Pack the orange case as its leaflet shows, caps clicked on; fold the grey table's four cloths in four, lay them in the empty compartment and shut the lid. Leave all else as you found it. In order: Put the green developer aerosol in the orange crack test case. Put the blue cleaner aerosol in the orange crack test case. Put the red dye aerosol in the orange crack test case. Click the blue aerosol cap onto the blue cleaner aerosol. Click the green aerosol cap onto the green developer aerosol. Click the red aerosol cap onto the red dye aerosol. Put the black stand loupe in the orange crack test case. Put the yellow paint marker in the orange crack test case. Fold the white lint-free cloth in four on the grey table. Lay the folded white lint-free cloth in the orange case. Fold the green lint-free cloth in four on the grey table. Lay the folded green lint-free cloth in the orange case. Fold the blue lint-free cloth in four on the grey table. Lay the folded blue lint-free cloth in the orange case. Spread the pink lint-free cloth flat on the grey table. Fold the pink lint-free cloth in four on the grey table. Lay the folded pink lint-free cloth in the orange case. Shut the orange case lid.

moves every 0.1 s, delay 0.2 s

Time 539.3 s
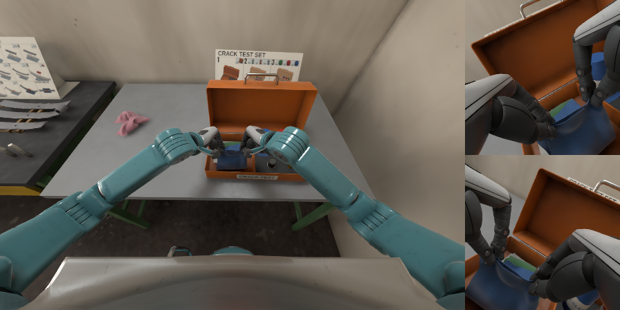C554 R508609337464593508490487599000t514537625i520549625m503547626e584596269 L488610337536593508490513401000t515461626i521449626m505451627e408591272 E500554

R501509516493500500500 L499510515493500500500
R500510515493500500500 L499510516493500500500
R500510515493500500500 L499511515493500500500
R500510515493500500500 L499511514493500500500
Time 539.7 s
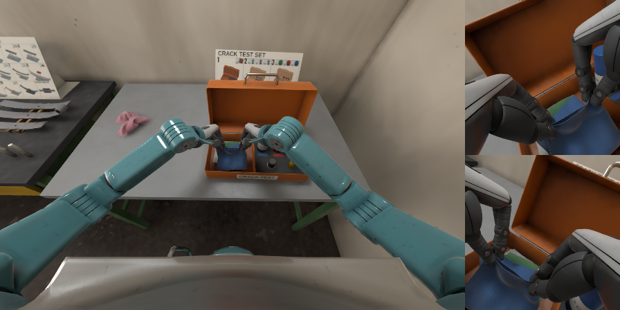C554 R508613343464593499490497599000t514537625i520548625m503547626e581594274 L488614343536593499489503401000t515461626i521449626m505451627e410589276 E500554

R500511514493500500500 L499511514493500500500
R501512514494500500500 L499512514493500500500
R501512513494500500500 L499513514494500500500
R500512513494500500500 L498513513494500501500
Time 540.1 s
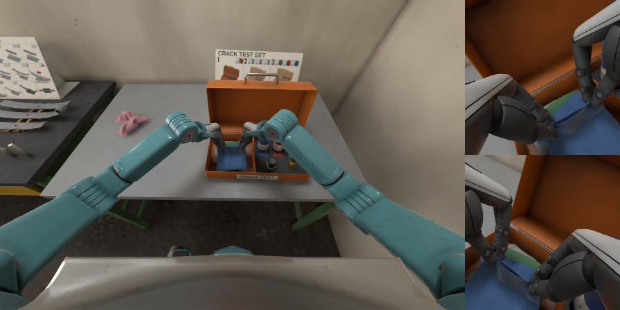C554 R507618348464593489489507599000t514537625i520548625m503547626e577592278 L488619348536593490489493401000t515461626i521449626m505451627e414588280 E500554

R500513513494500500500 L498513512493500501500
R500512512494500500500 L498512512494499500500
R501511511494500500500 L499511510495499500500
R501508508496500500500 L499509508496500500500
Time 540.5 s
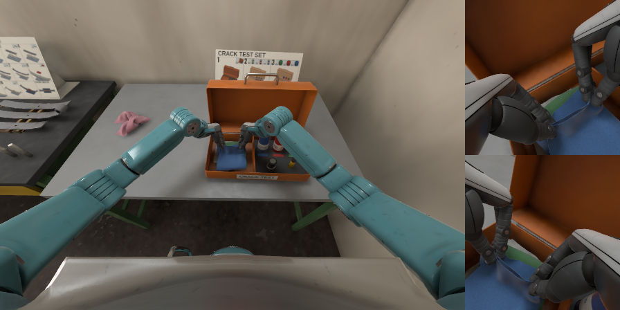C554 R507624353465592481489516598000t514537625i520548625m503547626e573590282 L488625353536591481489483402000t515461626i521449626m505451627e418586283 E500554

R501506506497500500500 L499507507497500500500
R501503504 L499504504498500500500
hold
hold
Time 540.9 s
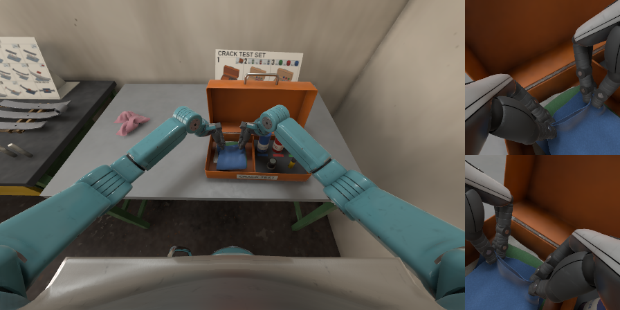C554 R507627355465590475489522597000t514537625i520548625m503547626e570588285 L488628356536590476490478403000t515461626i521449626m505451627e422585286 E500554

hold
Rt503521492i500488495m501495497 Lt502479492i499513495m500507496
Rt502510496i501499499m501504499 Lt501491496i500502499m499498498
Rt501497499i501512501m500513501 Lt500505499i499489501m499489499
Rt501492499i500516501m500513500 Lt499510499i499486501m500488499
Rt501490500i500516499m500515500 Lt500511499i499484500m500487500
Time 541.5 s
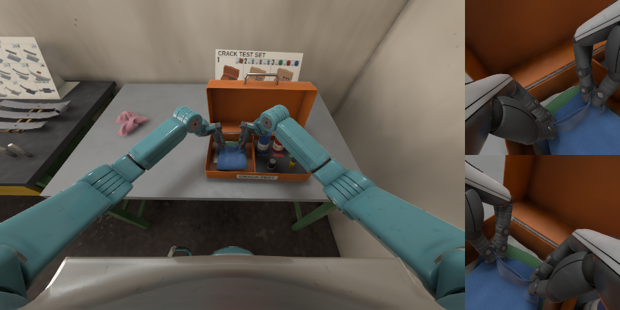C554 R507627356465590475489522597000t515537625i521549625m504548625e570587285 L487628356536590475490478403000t516461625i523450626m505451626e422584286 E500554

Rt500493500i500509499m500508499 Lt500507500i500488499
Rt500498500i500502500m500504500 Li500497498
Li500501499m500499500
R499499500m500499500 L501498500
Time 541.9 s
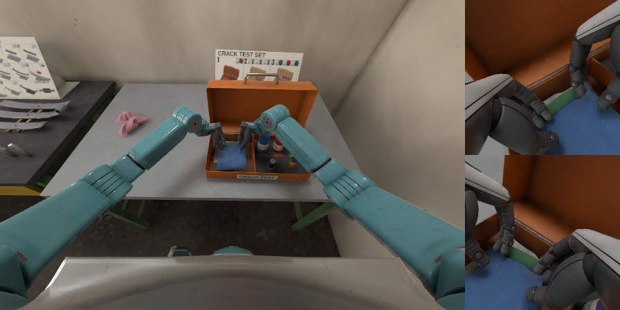C554 R508627356465590475489522597021t515529624i521565625m504564625e570587285 L487628356536590475490478403020t515471624i521434626m504436625e422584286 E500554

R499497501 L500496501
R500494502 L500494502501500500500
R500492502501500500500 L500492502
R500489500502500500500 L500489500502500500500
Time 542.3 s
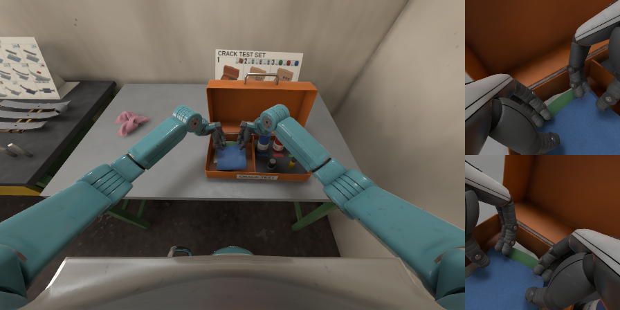C554 R507627356465590475489522597020t515529624i521564626m504564625e570587285 L487628356536590475490478403021t515471625i521435625m504435625e422584286 E500554

R501485498503500500500 L500486499503500500500e493496501
R501481496504500500500 L500482496504500500500
R501478494506500500500 L501477494505500500500
R503477489507500499500t500495500i500505500m500505500e515501496 L500475490506500501500t500504500i500495500m500495500
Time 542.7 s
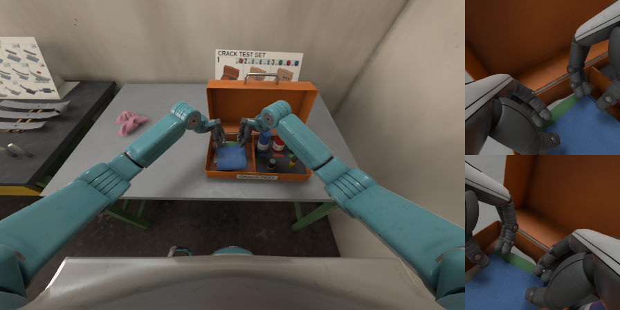C554 R507622356465591478489520597020t515529624i521564626m504564625e571587285 L487623356536591478490481402021t515471625i521435625m504435625e421583287 E500554

R506477483506500496500 L498475485506500503500
R510480477505499493500 L495478478505501506500t500504500
R512483472504499491500 L491481473504501509500i500499500m500499500
R513486471503499490500 L489484470504501510500
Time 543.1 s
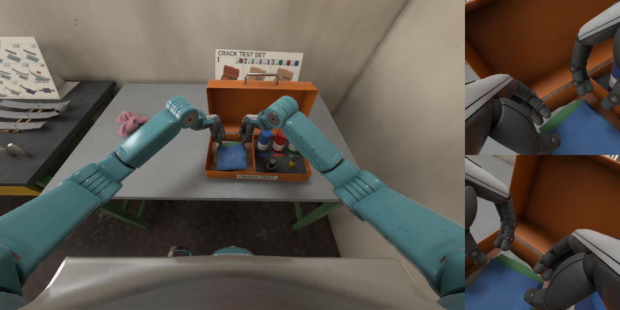C554 R509612352467593487490511599027t515526624i521568626m504568625e576587284 L487613352534593486490489401027t515474625i521432625m504432625e416582286 E500554

R513487472502499491500 L489487470503501510500
R511489476502499492500 L491489475502501509500
R508492481501499493500 L493491481501501507500
R506495488501499495500 L495494488501501505500
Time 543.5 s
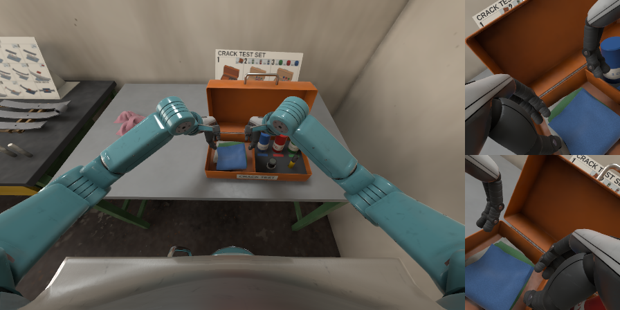C554 R515606341479597492490506599030t515524624i521569626m504569625e583587281 L482606341521597492490494401030t515476625i521431625m504431625e410582283 E500554

R503497495500500498500 L498498494
hold
hold
hold
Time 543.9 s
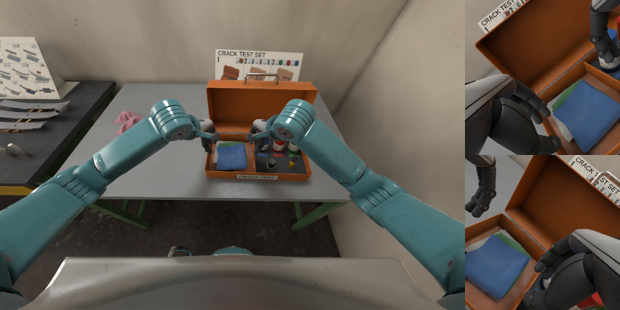C554 R518603335486599494489505599030t515524624i521569626m504569625e585586281 L480603335514599494490496401030t515476625i521431625m504431625e409581283 E500554

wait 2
R499500500
hold
R499500500
hold
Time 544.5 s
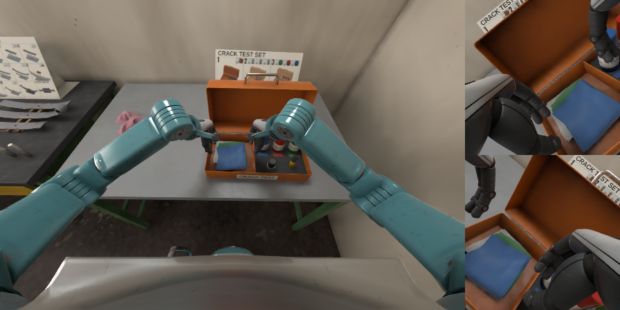C554 R518603335486599493490505599030t515524624i521569626m504569625e584586281 L480603335514599494489495401030t515476625i521431625m504431625e409581283 E500554

hold
B500501500
B501504500
B502510500
B503518500
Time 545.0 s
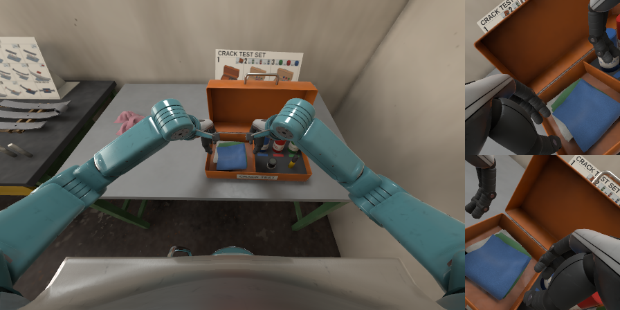C554 R517603335486599493490505599030t515524624i521569626m504569625e584586281 L480603335514599494489495401030t515476625i521431625m504431625e409581283 E500554

B504525500
B505532500
B506538500
R499500501 B507544500
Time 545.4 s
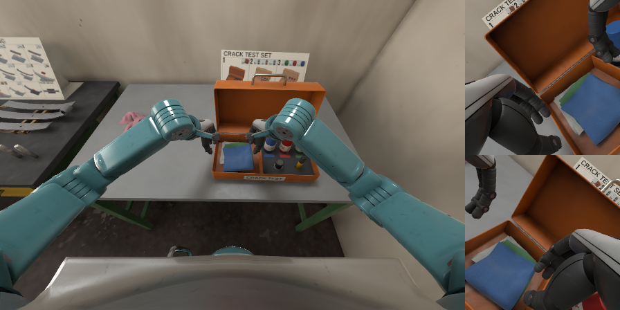C554 R517603335486599493489505599030t515524624i521569626m504569625e586586281 L480603335514599494489495401030t515476625i521431625m504431625e410581283 E500554

B508549500
B509554500
B509559500
B510563500
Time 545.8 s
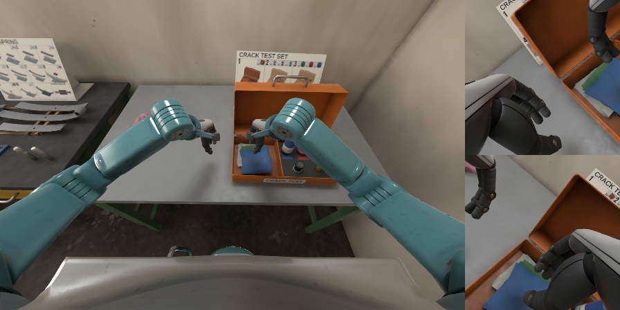C554 R517603335486599493489505599030t515524624i521569626m504569625e587586281 L480603335514599494489495401030t515476625i521431625m504431625e412581283 E500554

B511565500
B511567500
L500500501 B511569500
B511569500
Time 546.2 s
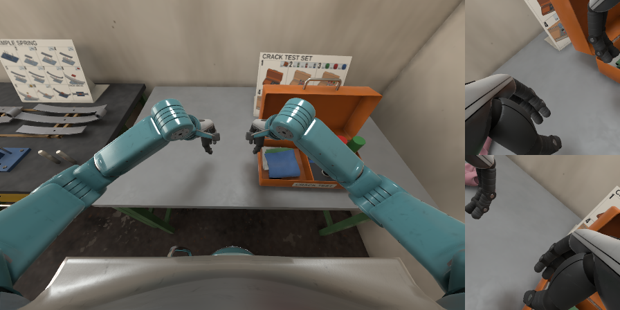C554 R517603335486599493490505599030t515524624i521569626m504569625e588586280 L480603335514599494489495401030t515476625i521431625m504431625e413581283 E500554

B511569500
B511568500
B511567500
B511565500
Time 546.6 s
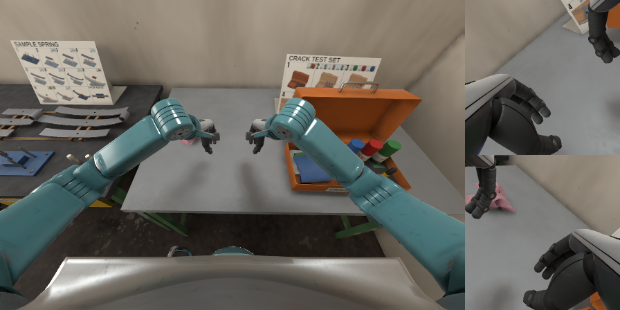C554 R517603335486599493490505599030t515524624i521569626m504569625e588586280 L480603335514599494489495401030t515476625i521431625m504431625e413581283 E500554

B510561500
B509557500
B508553500
B508548500
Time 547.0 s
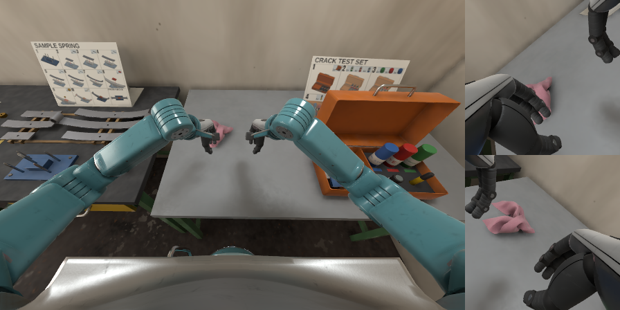C554 R517603335486599493490505599030t515524624i521569626m504569625e588586280 L480603335514599494489495401030t515476625i521431625m504431625e412581283 E500554

B507542500
B506536500
B505530500
B504523500
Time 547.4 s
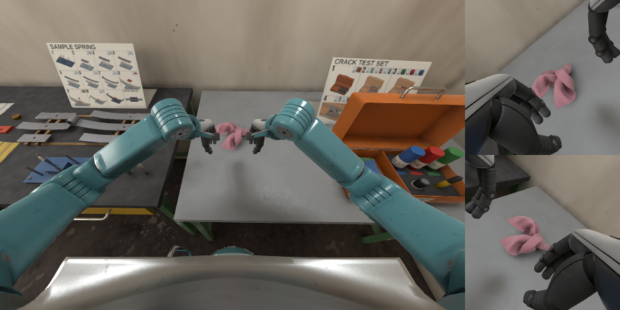C554 R517603335486599493490505599030t515524624i521569626m504569625e587586281 L480603335514599494489495401030t515476625i521431625m504431625e411581283 E500554

B503516500
B501509500
hold
hold
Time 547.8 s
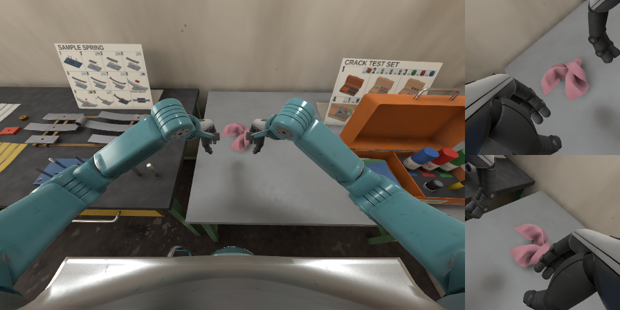C554 R517603335486599493490505599030t515524624i521569626m504569625e585586281 L480603335514599494489495401030t515476625i521431625m504431625e410581283 E500554

hold
hold
hold
hold
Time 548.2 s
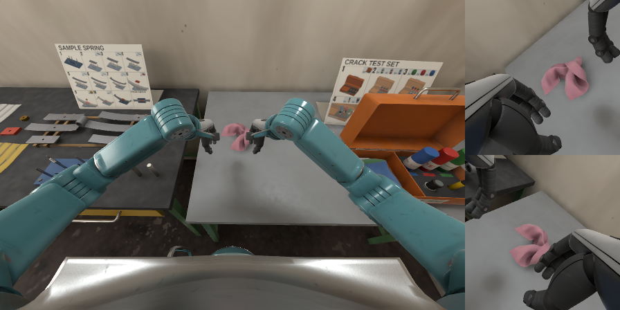C554 R517603335486599493490505599030t515524624i521569626m504569625e584586281 L480603335514599494489495401030t515476625i521431625m504431625e409581283 E500554

hold
R498503503t500505500i500495500m500495500 L501503505500500499500t500495500i500504500m500505500
R495507507500500501500t500505499i500496499m500499500 L502506511
R493511510500500502500t500502500i500497500m500499500 L503510517500499498500t500498500i500502500m500501500
R491514512499500503500t500503500i500497500m500499500 L505512522501499497500t500494498i500503499m500501499
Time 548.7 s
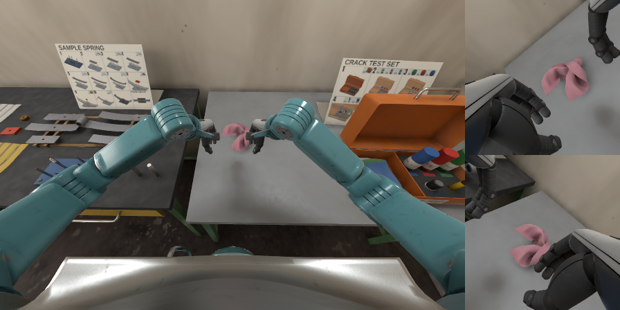C554 R517604336486599493490505599028t515525624i521568626m504568625e584586281 L480604336514599494489495401028t515475625i521432625m504432625e409581283 E500554

R490516515499501503500t501509498i500493498m500496499 L505514525501499496500t500499500i500502500m500501500
R489517516500501504500t499500500i500499500m500499500 L505515527501499496500t500495499i500503500m500502500
R488518516500501504500t499498500m500499500 L506516528501499496500t501490497i500506498m500504499
R488518516500500503500t499496501 L506515528501498496500t500502500i500499500m500501500
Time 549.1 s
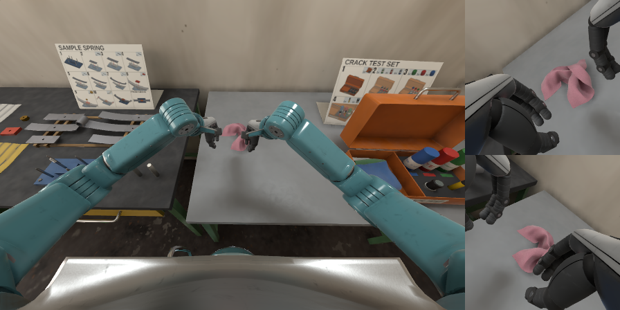C554 R513609341482598492490506599018t516531624i521563625m504566625e581588281 L482609344518598494490496401019t515469624i521436625m504435625e412582284 E500554

R489517517500500503500 L506515528501498497500i500498501
R489517517500501504500 L505516528501499497500m500498501
R489517516500501504500 L506516528502499496500t500503501
R488517516500501503500 L506515528502499496500
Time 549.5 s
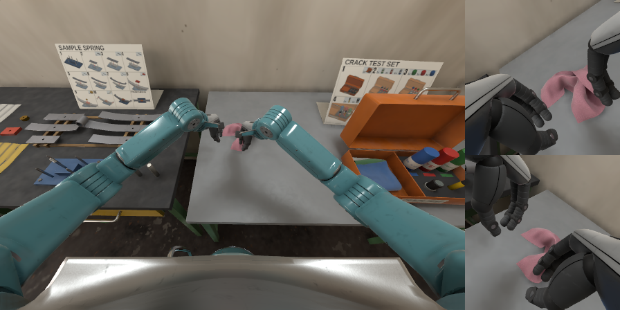C554 R508617347478597491490506599020t515529624i521564625m504565625e576589282 L485615356523597495492497400016t515468623i521437625m504437625e418582286 E500554

R489517516500501503500 L506515528501499496500
R489518515500500503500 L506515528501498496500
R492516512500500503500 L505516528501498496500
R495514509 L505515526502499496500
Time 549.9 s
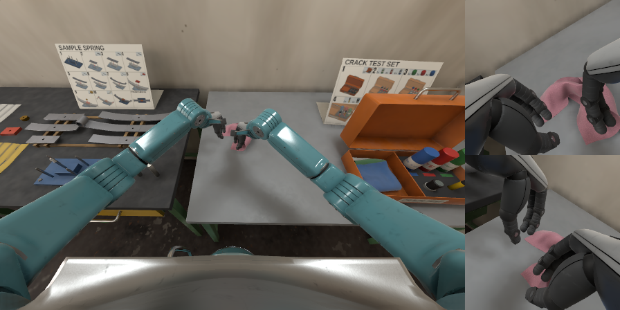C554 R503624354473596491491507599020t515529624i521564625m504565625e570589283 L487622368529596496493498400020t515471624i521436626m504435625e425581289 E500554

R497512506500501501500 L504515520
R499510503 L504514513501499499500
R499509502 L502513508
R499509501 L502512504
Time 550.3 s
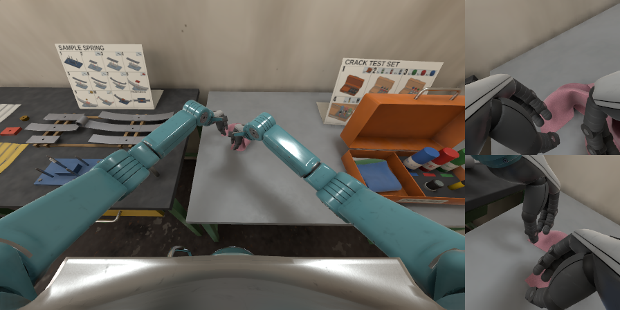C554 R500630359470595490491507599020t515529624i521564625m504565625e566589284 L490628379533594498494499400020t515471624i521436626m504435625e434578293 E500554

R500510501 L501512502
R500510501 L501512502
R500509502 L501511502
R500509502 L501510501
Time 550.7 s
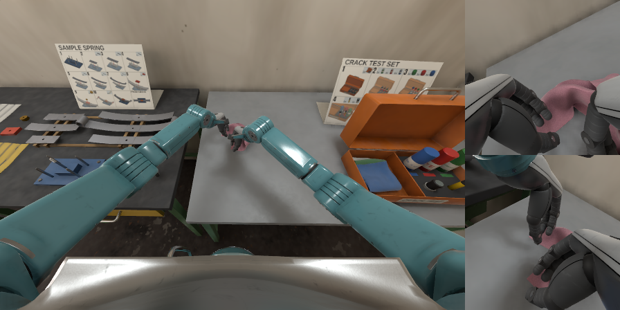C554 R500634359470595491491507599020t515529624i521564625m504565625e564590284 L490634381534594498495500400020t515471624i521436626m504435625e439577294 E500554

R500507501 L501508501
R500505500 L501506501
hold
hold
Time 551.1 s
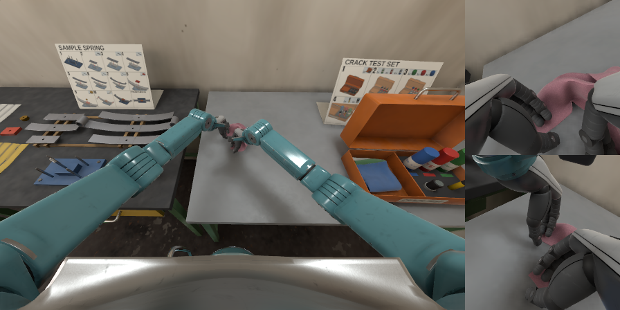C554 R500638360470595491491507599020t515529624i521564625m504565625e563590283 L491638382534594498495500400020t515471624i521436626m504436625e443577294 E500554

R500502498500498500500m500500501
R501502496500497500500 L499502499
R502501493500496500500 L498502498
R503502490499495500500m500501501 L498502498499501500500
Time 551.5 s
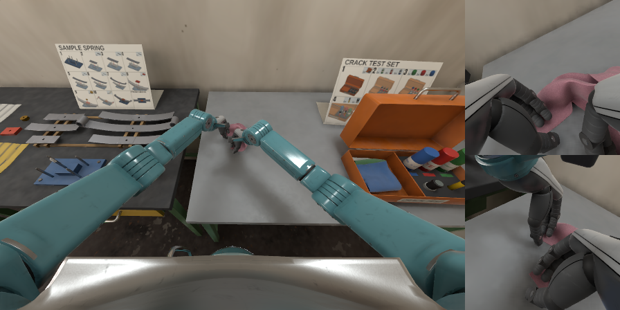C554 R500638360470595491490507599019t515529624i521564625m504564625e563590283 L491638382534594499495500400019t515471624i521436626m504437625e443576295 E500554

R503502489499494500500 L497503498m499498501
R503502488499493500500 L497503498500501500500
R503502488499493500500 L497503497
R503502487499493500500m500502501 L497503497
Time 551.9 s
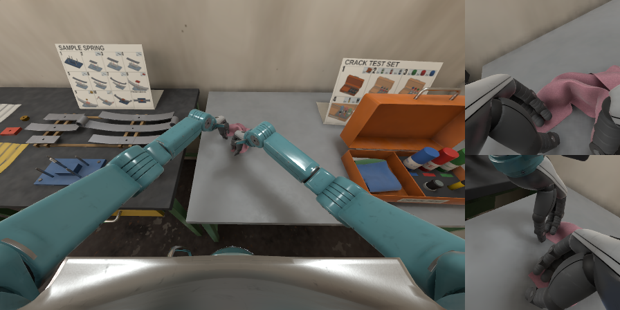C554 R501638356471595489483507598019t515529624i521564625m504564625e567591282 L491638382534594498494500400020t515471624i521436626m504436625e442577294 E500554

R503502487500493500500 L497503497499501500500m500499501
R504502488500493500500e512500497 L496503498
R503502488499493500500e512499498 L496503498
R503502488499493500500 L496503497
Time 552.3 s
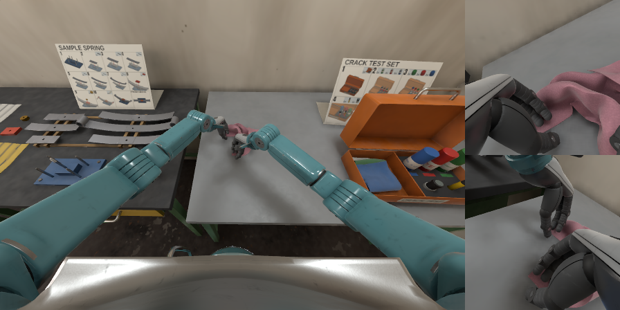C554 R502638351472595486474506596020t515529624i521564625m504564625e571592280 L490638381534594498493501400021t515471624i521436626m504435625e440578294 E500554

R503502488499493500500 L497503497499501500500
R503502487499493500500 L497503497m500500501
R503502487499493500500 L497503498
R503502487499493500500 L497503497
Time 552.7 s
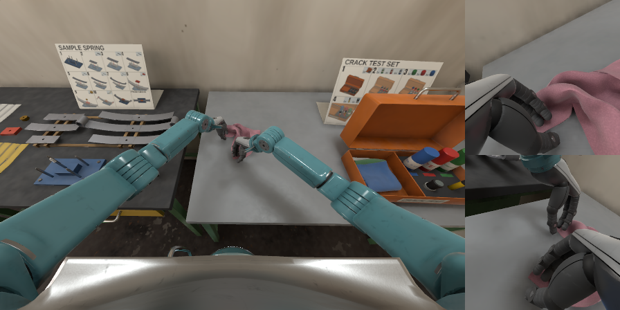C554 R503638346473595484464506593020t515529624i521564625m504565626e575592279 L489638380534594498492501400021t515471624i521436626m504435625e439579293 E500554

R503502488499493500500 L497503497499501501500
R504502488499493499500 L497504497
R503502488499494499500 L497504498
R503502489499494500500 L497503497
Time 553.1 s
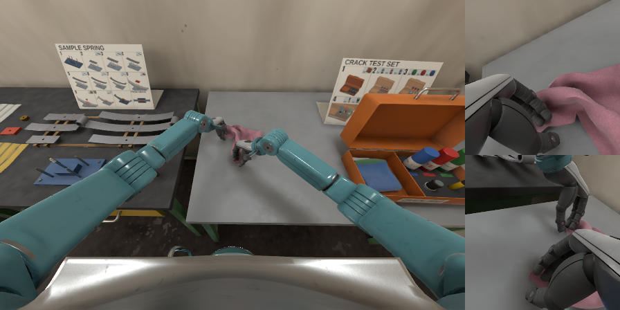C554 R505638341475595481455506589020t515529624i521564625m504565626e579592278 L488638379534594498491501400020t515471624i521436626m504435626e438579293 E500554

R502502491499495500500m499500500 L497503497499501500500
R501502493500496500500 L497503498m500501500
R501502496
hold
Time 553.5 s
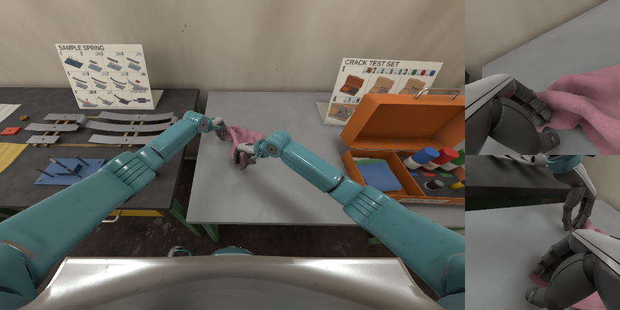C554 R506638337477595479448507585020t515529624i521564625m504565625e582592276 L488638379534594497490501400020t515471624i521436626m504435626e436580292 E500554

Rm501500500 L499503499
hold
hold
hold
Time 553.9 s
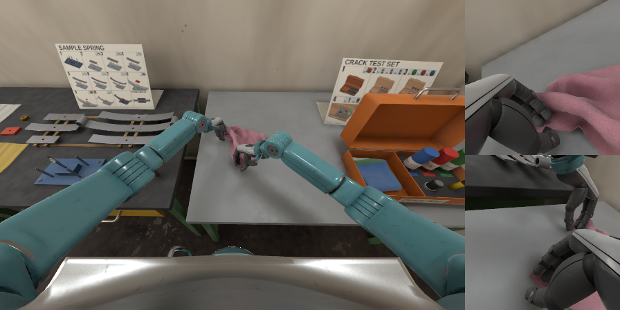C554 R506638336477595479447506584020t515529624i521564625m504564625e582592276 L487638379534594497490501401020t515471624i521436626m504436625e436580292 E500554

Rm500501501 Lm499499500
hold
R501501499 L499503498
R502501498499498500500 L498503496
R504502497499496500500 L496503494499502500500
R505502495500495500500 L495503491499503500500e487503497
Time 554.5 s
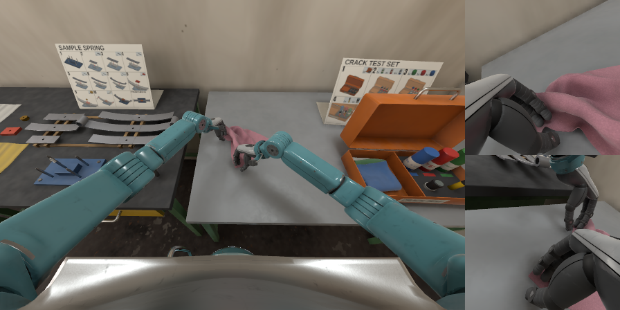C554 R506638336477595479447506584020t515529624i521564625m504564625e583592276 L487638379534594497490501401020t515471624i521436626m504436625e436580292 E500554

R507501494500494500500m499501501 L494503488499503500500
R507501493499493500500 L494503486499503501500
R508501493499492500500 L493503486499504501500m500500501
R508502493499492500500 L493503486499504500500
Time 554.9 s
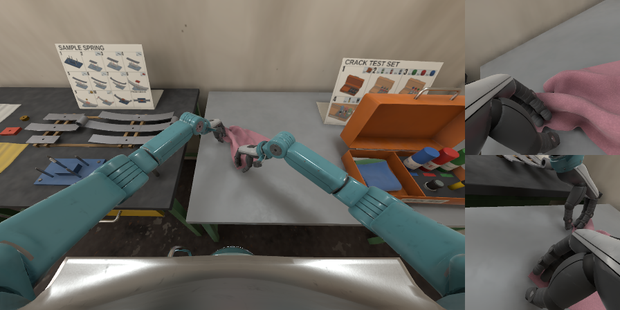C554 R508638334479595477441506581020t515529624i521564625m504564625e585591276 L486638375534594496486501401020t515471624i521436626m504435625e431581291 E500554

R508502493500492499500 L493503485499504500500m501500501
R508502493500492499500 L494503484499503500500
R508502493499492500500 L494503484499503500500
R508502494499492500500 L494503485499503500500
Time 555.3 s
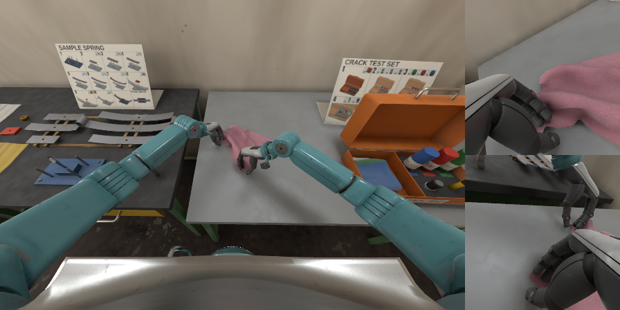C554 R511638331482595475432507573020t515529624i521564625m504564625e588590275 L483638370534594494481501402020t515471624i521436626m504436625e425584287 E500554

R508502494499492500500 L494503484499503500500
R508502494499491500500 L494503484499503500500m499500500
R508502494500491500500m500501500 L494503484
R507502495500492499500 L494503484499502500500
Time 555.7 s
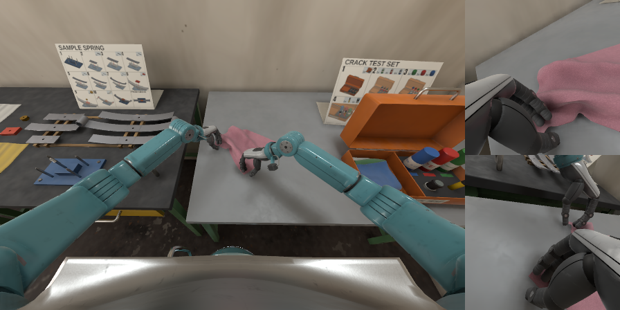C554 R515638329484595473424506565020t515529624i521564625m504564625e590588275 L481638364533594493477501403020t515471624i521436626m505435626e419586283 E500554

R507502495499492499500 L494503484499502501500
R507501495499492500500m501501501 L495503483
R507501495500492500500 L495503483499501500500
R507501495500492500500 L496502483
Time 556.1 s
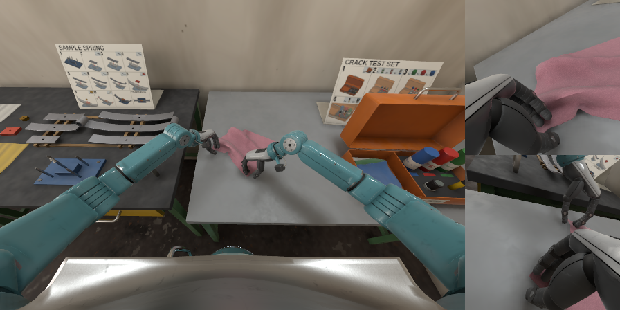C554 R518638327488595471417507556020t515529624i521564625m504564625e592587276 L479638358533594492474501403020t515471624i521436626m504436625e414588279 E500554

R506501495499492500500 L496502483
R506501496499492499500 L496502483
R506501496500492499500m499500501 L496502482
R506501496500492500500 L496502482
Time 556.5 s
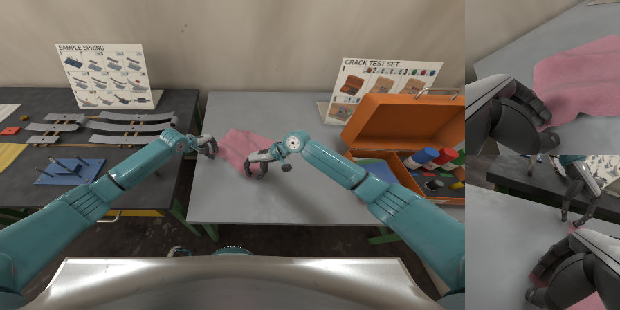C554 R520638324491595470411506546020t515529624i521564625m505565625e593586276 L477638351533594492473501404020t515471624i521436626m504436625e409590275 E500554

R506502497500492500500 L496502482
R506502497499492500500 L497502482499499500500
R505502497499492499500m500501500 L498502482
R504502496499492499500 L498502482499498501500
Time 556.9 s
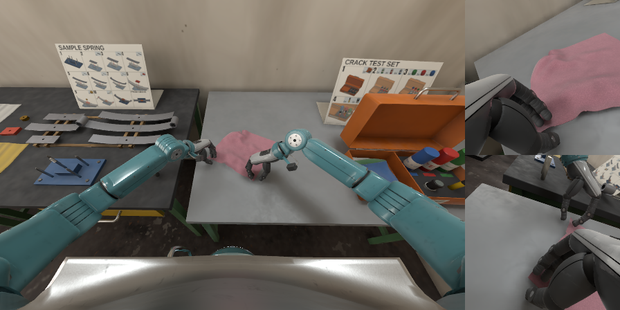C554 R523638323495595469407506536020t515529624i521564625m504564626e593585277 L476638344533594492473501404020t515471624i521436626m504436625e405591270 E500554

R504502497500492500500 L498502482499498501500
R504501497500491500500 L499502482499498500500e492501489
R504501497500492499500 L499502482499497500500
R503501497499492499500 L499502481499497500500
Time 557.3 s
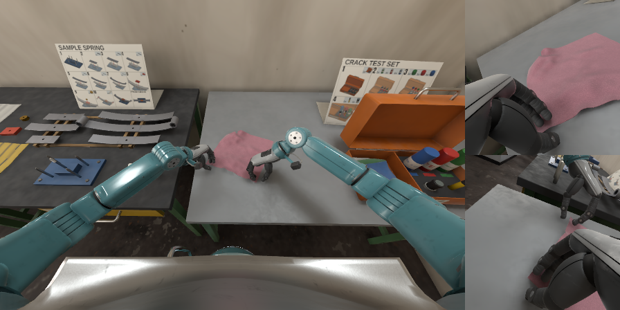C554 R525638322498595469403507525019t515529624i521564625m504564625e593585278 L475638337533594492476501403020t515471624i521436626m504436625e402592265 E500554

R503501497499492500500 L499502481499497500500m501500500
R503501498500492500500 L499502481499497500500
R503501498500492500500 L500502481499497500500
R502501497500491500500 L500502481500497500500
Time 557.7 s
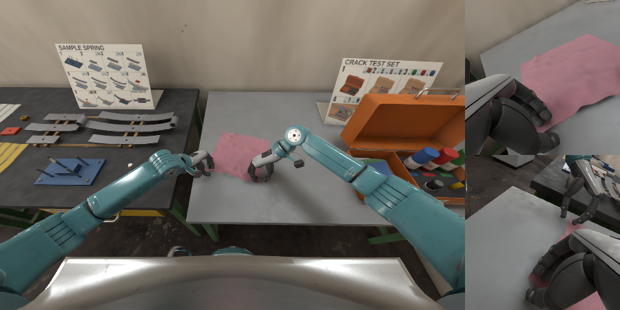C554 R526638321502595468401507513020t515529624i521564625m504564625e592584279 L475638330534594494480500402020t515471624i521436626m504436625e400593259 E500554

R502501497500491500500m499502501 L500502482500496501500
R502501498500492499500 L500502482499496501500m499499501
R501501498500493499500 L501502482499496500500
R501501497500493500500m500502501 L501502482499496500500
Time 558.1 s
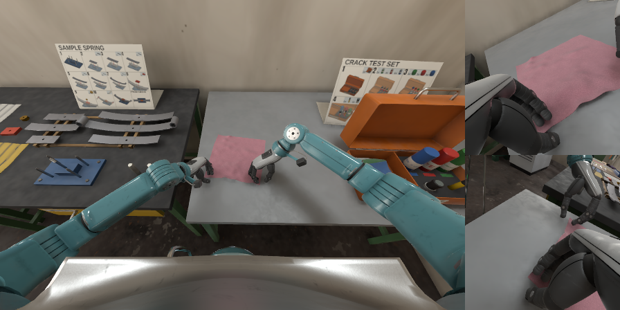C554 R528638320506595469400507501020t515529624i521564625m504564625e590583281 L475638323534594496485501401020t515471624i521436626m505436625e399595253 E500554

R501501495499494500500 L501502483
R501501492 L501502485
R500501490 L501502487
R501501489m501502501 L501502488
